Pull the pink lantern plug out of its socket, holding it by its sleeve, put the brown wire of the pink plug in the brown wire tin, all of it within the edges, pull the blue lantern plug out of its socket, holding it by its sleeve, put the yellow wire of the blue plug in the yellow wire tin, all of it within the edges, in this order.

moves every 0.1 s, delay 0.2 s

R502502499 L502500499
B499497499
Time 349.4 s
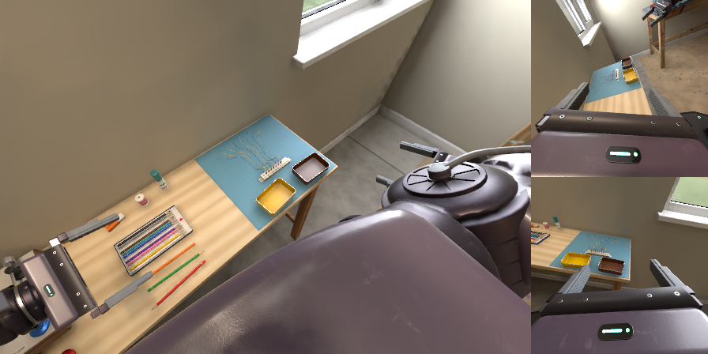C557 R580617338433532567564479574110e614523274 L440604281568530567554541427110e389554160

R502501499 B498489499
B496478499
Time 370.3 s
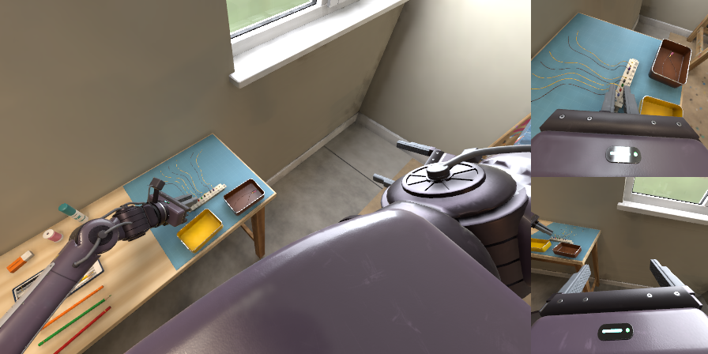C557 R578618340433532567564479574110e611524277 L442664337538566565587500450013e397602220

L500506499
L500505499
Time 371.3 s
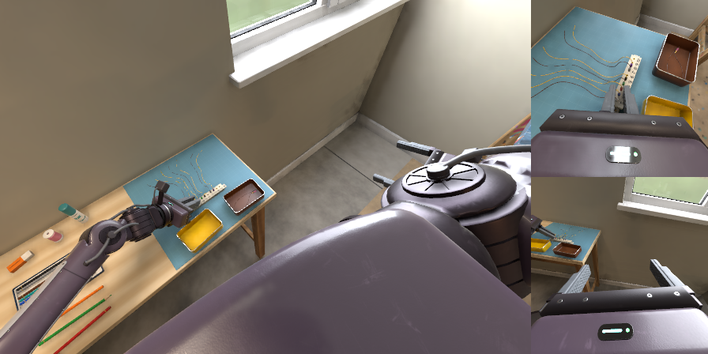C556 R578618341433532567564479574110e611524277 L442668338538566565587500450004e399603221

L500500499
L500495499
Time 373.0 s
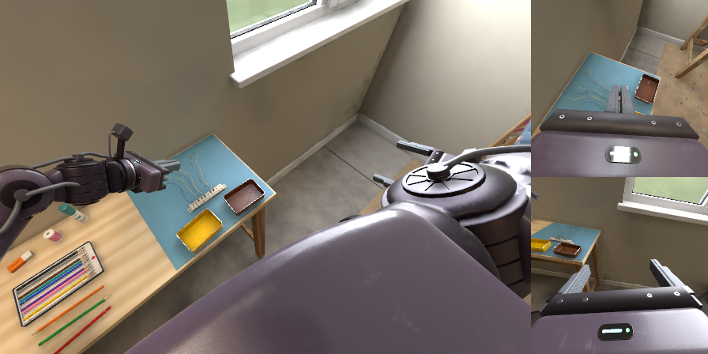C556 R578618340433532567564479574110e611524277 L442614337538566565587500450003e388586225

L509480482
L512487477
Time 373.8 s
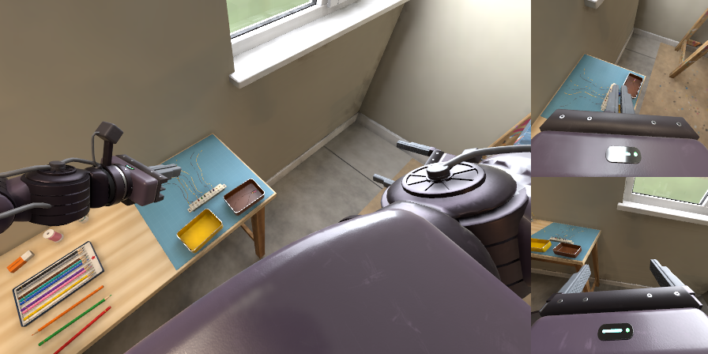C556 R578618341433532567564479574110e611524277 L451605321538565566587500450003e384584217

L502502494
hold
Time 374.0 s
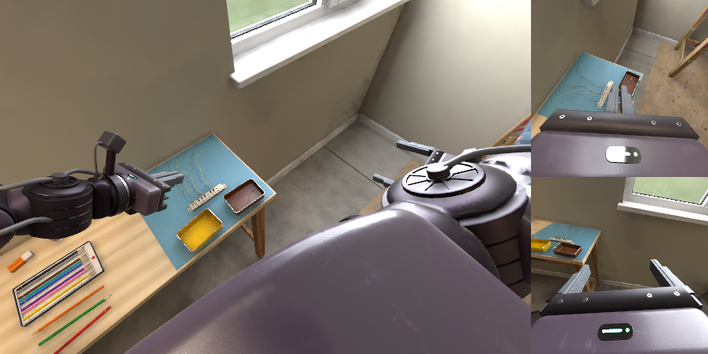C556 R578618341433532567564479574110e611524277 L453605317538566565587500450003e384585216

hold
hold
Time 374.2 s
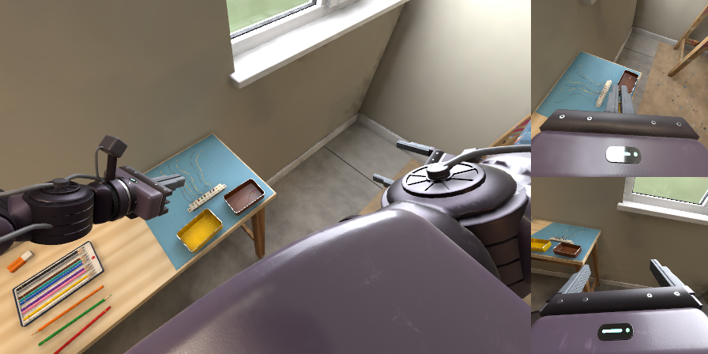C556 R578618341433532567564479574110e611524277 L453605317538566565587500450003e384585216

L500500498
hold
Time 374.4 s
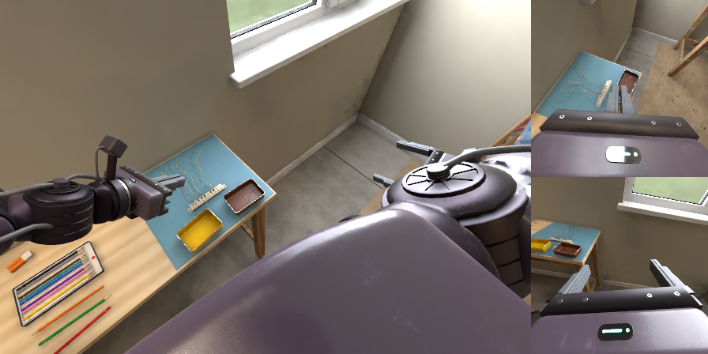C556 R578618341433532567564479574110e611524277 L453605317538566565587500450003e384585216

hold
hold
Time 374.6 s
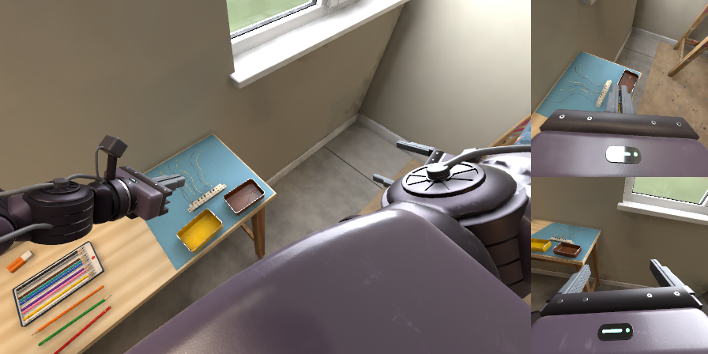C556 R578618341433532567564479574110e611524277 L453605317538566565587500450003e384585216

hold
hold
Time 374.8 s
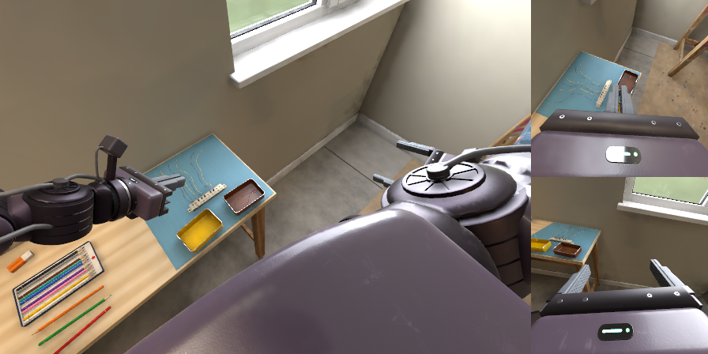C556 R578618341433532567564479574110e611524277 L453605317538566565587500450003e384585216

hold
hold
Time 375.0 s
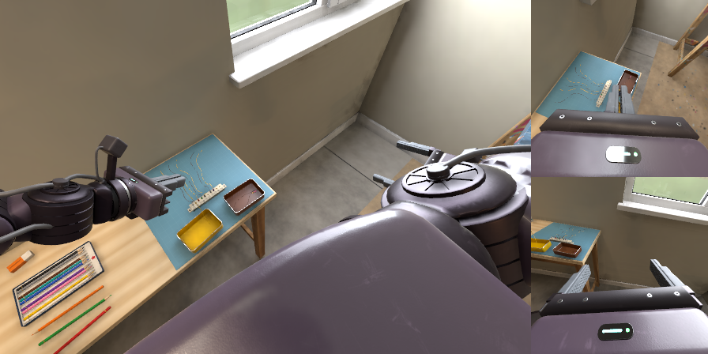C556 R578618341433532567564479574110e611524277 L453605317538566565587500450003e384585216

hold
hold
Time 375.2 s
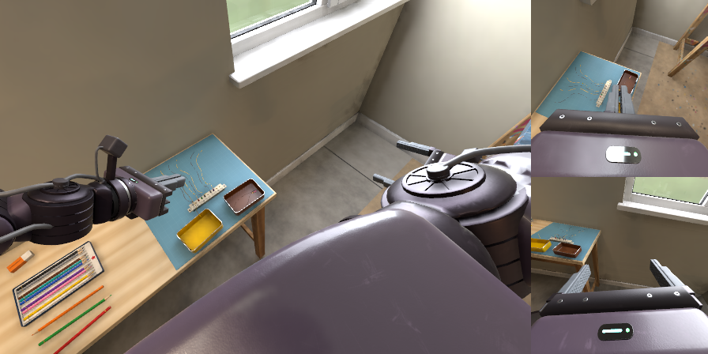C556 R578618341433532567564479574110e611524277 L453605317538566565587500450003e384585216

hold
hold
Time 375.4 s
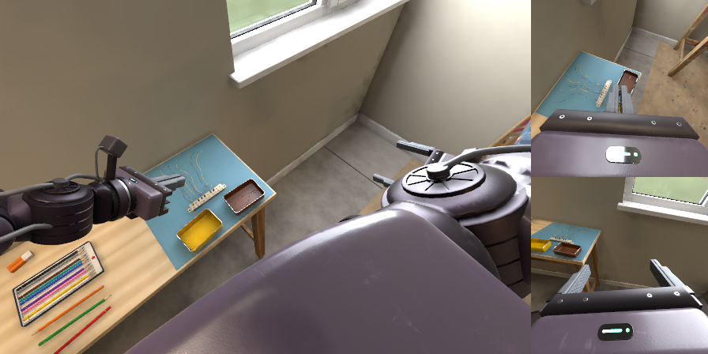C556 R578618341433532567564479574110e611524277 L453605317538566565587500450003e384585216

hold
hold
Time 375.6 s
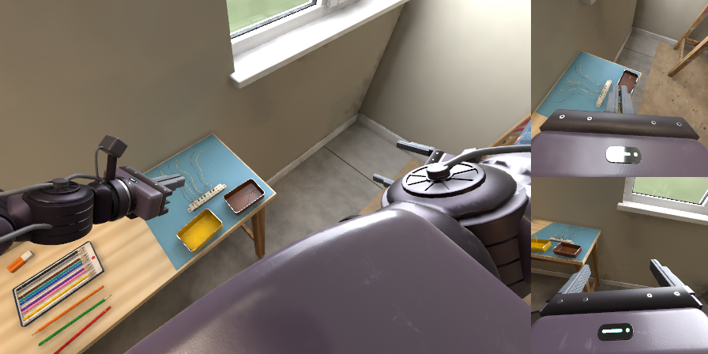C556 R578618341433532567564479574110e611524277 L453605317538566565587500450003e384585216

hold
hold
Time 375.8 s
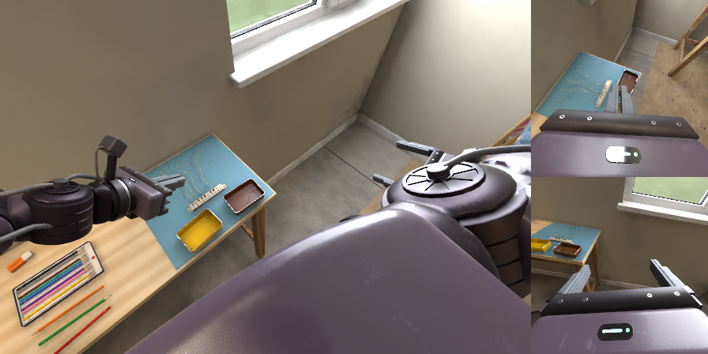C556 R578618341433532567564479574110e611524277 L453605317538566565587500450003e384585216

hold
hold
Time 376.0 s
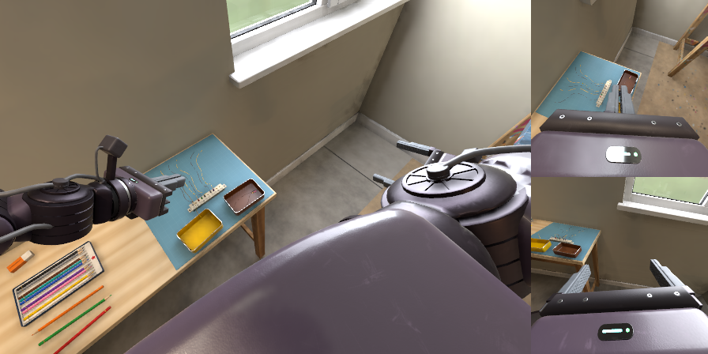C556 R578618341433532567564479574110e611524277 L453605317538566565587500450003e384585216

L502503497
L504505496
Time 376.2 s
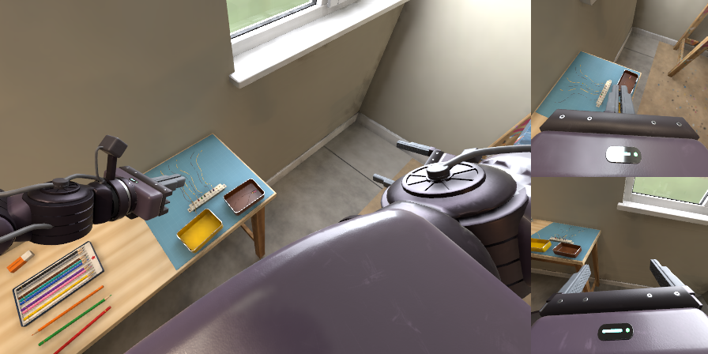C556 R578618341433532567564479574110e611524277 L453605317538566565587500450003e384585216

L505505495
L505505495
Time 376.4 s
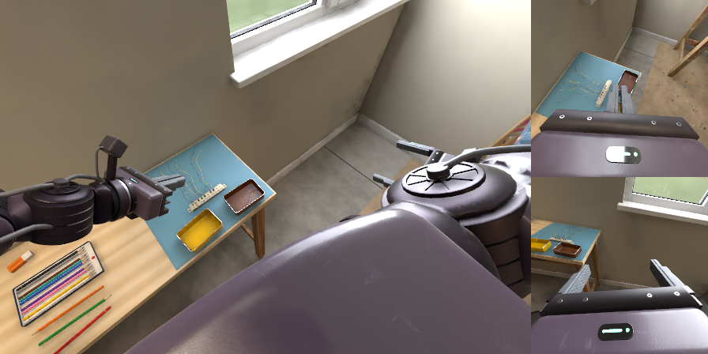C556 R578618341433532567564479574110e611524277 L454606316538566565587500450003e384585215

L504506496
L504507496
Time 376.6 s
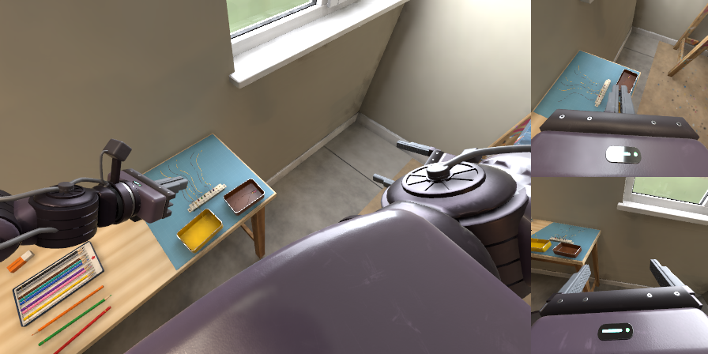C556 R578618341433532567564479574110e611524277 L455607316538566565587500450003e385586215

L505510497
L505515499
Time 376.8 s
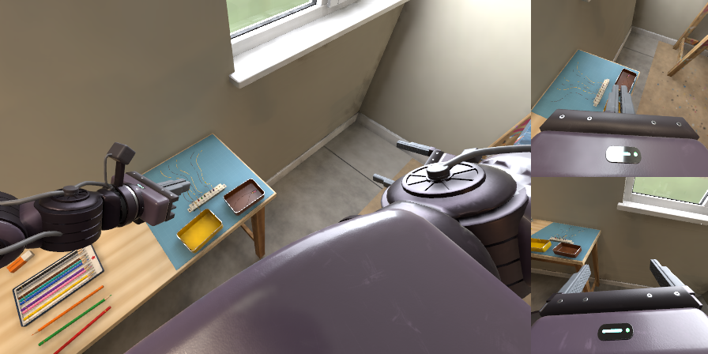C556 R578618341433532567564479574110e611524277 L456608315538566565587500450003e385587215

L502521500
L498524498
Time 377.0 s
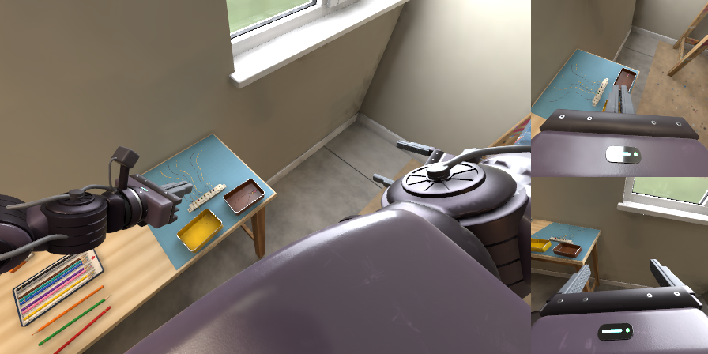C556 R578618341433532567564479574110e611524277 L457611315538566565587500450003e386588214

L492524493499500501500
L486523489
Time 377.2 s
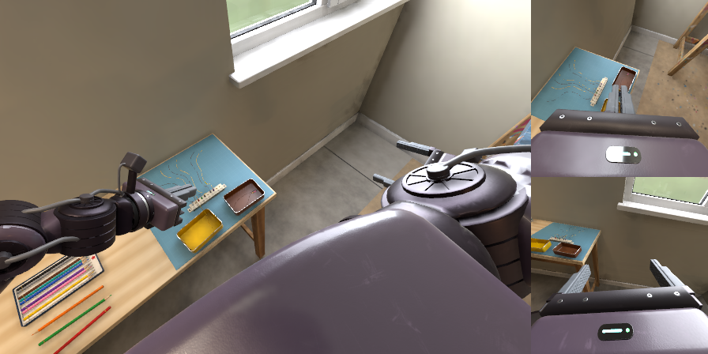C556 R578618341433532567564479574110e611524277 L457616315538566565587500450003e386590212

L484523488499500501500
L485523489498500501500
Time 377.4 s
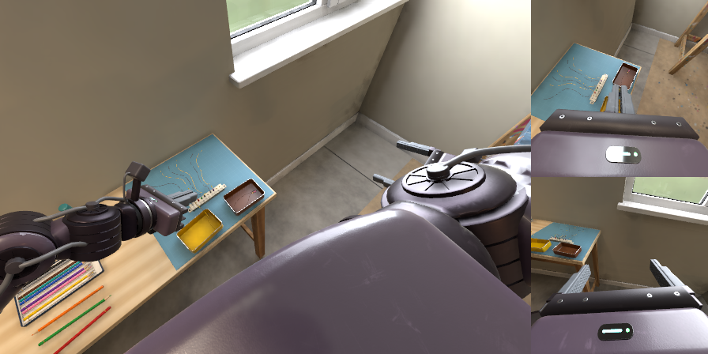C556 R578618341433532567564479574110e611524277 L455620314537567565587500450003e386590207

L485524494498500501500
L487526499498500501500
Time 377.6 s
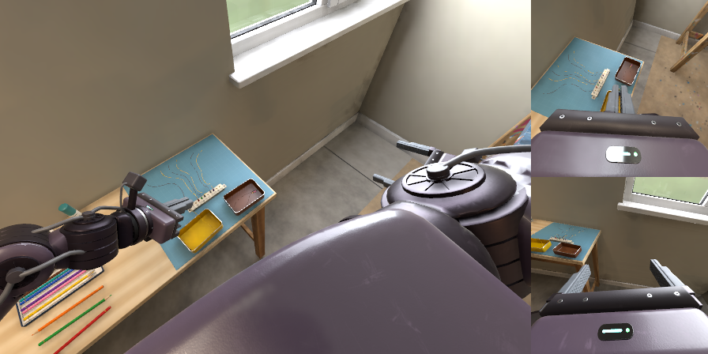C556 R578618341433532567564479574110e611524277 L451626312537568564587500450003e386590203

L492526505498500501500
L498524511498500501500
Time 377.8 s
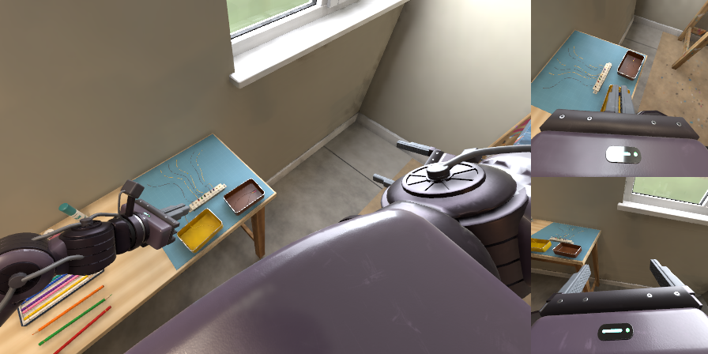C556 R578618341433532567564479574110e611524277 L448633311536569562587500450003e386591202

L505522514498500501500
L509521515498500502500
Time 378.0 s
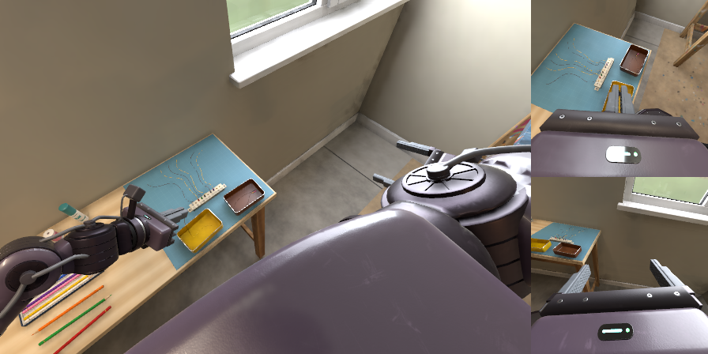C556 R578618341433532567564479574110e611524277 L447637313536570561586500450003e388593204

L511521514
L512522513499500501500
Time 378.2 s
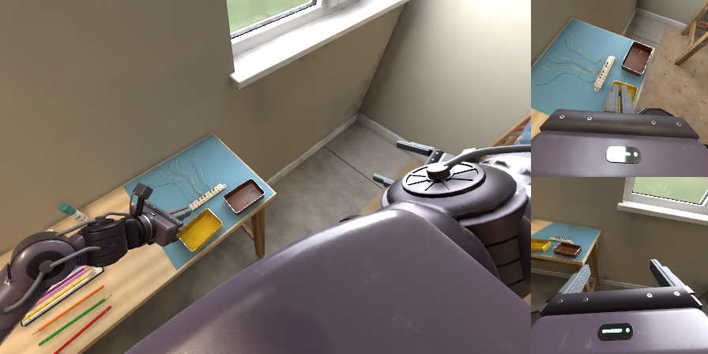C556 R578618341433532567564479574110e611524277 L448641316535572560586500450003e390595209

L511524509498500501500
L509525505498500501500
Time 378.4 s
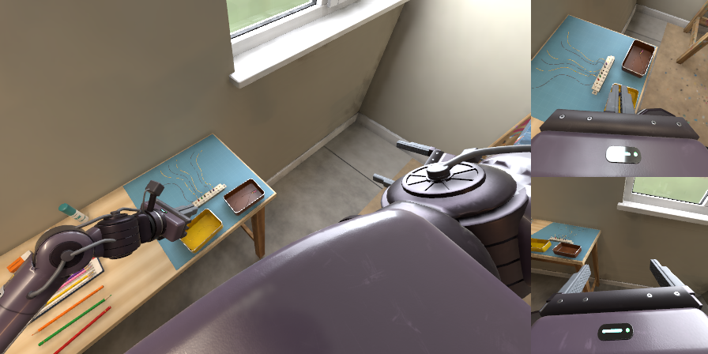C556 R578618341433532567564479574110e611524277 L451646320535573559586500450003e392598212

L506528501498499502500
L504528498498499502500
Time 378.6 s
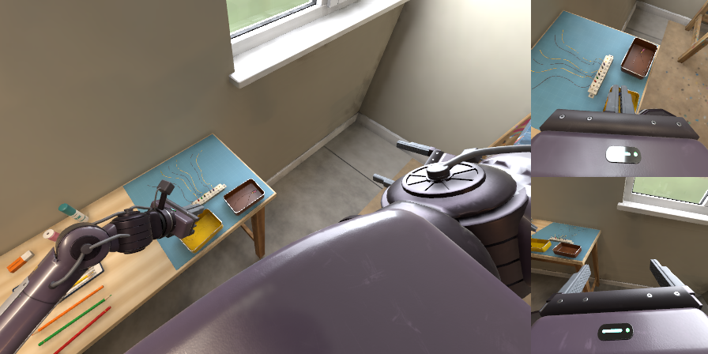C556 R578618341433532567564479574110e611524277 L454653322534574558586500449003e394600215

L502526496498500501500
L500522495498500501500
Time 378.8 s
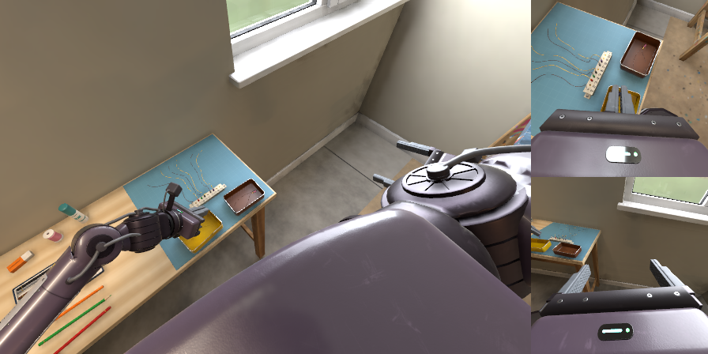C556 R578618341433532567564479574110e611524277 L455658322532576557587500450003e396602216

L499517495
L499511496500500500510
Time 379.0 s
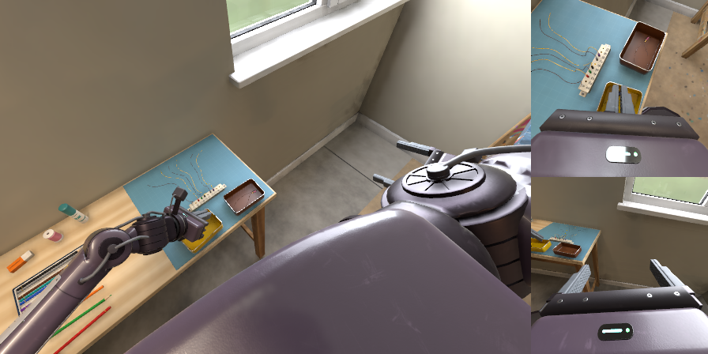C556 R578618341433532567564479574110e611524277 L455664321532577555587500450003e397603216

L500506497
L499503498
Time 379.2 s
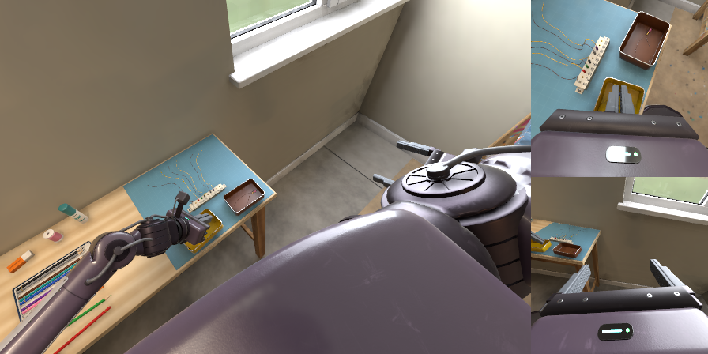C556 R578618341433532567564479574110e611524277 L455667321532577555587500450003e397603215

hold
hold
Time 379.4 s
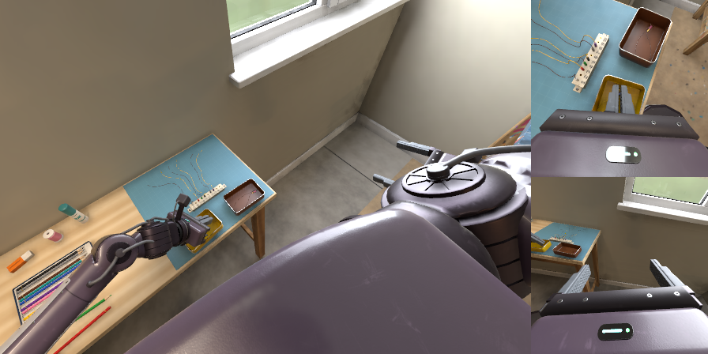C556 R578618341433532567564479574110e611524277 L455667320532577555587500450013e397603215

hold
hold
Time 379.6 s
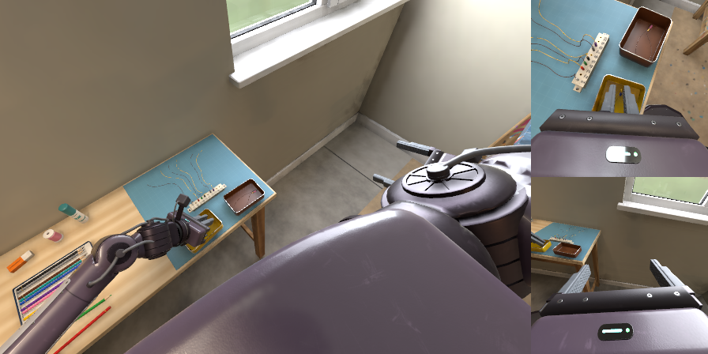C556 R578618341433532567564479574110e611524277 L455668320532577555587500450013e397603215

hold
hold
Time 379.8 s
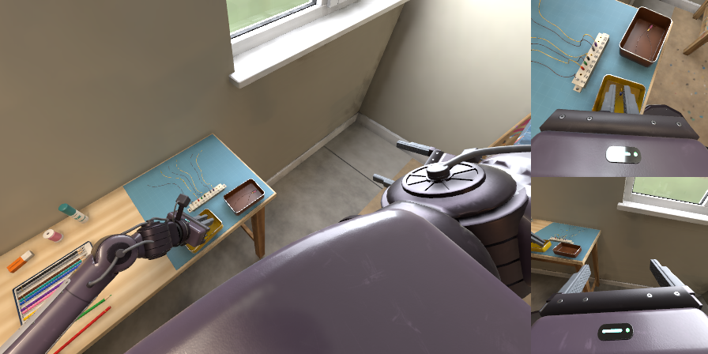C556 R578618341433532567564479574110e611524277 L455668320532577555587500450013e397603215

L499493498e500500499
L498484496
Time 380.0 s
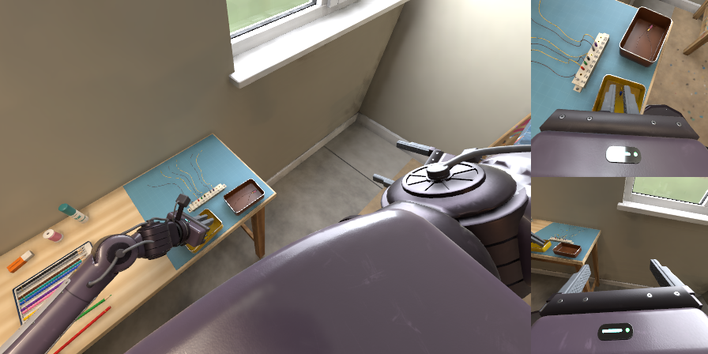C556 R578618341433532567564479574110e611524277 L455667320532577555587500450013e397603215

L497473492
L494463488500500500540
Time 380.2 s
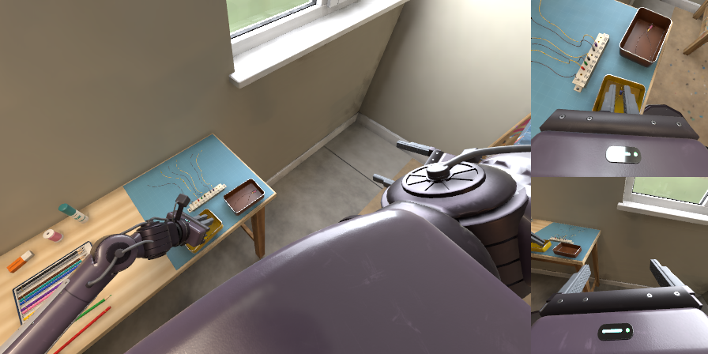C556 R578618341433532567564479574110e611524277 L454664320532577555587500450013e397603214

L488460480502500499540
L484462472504500498540
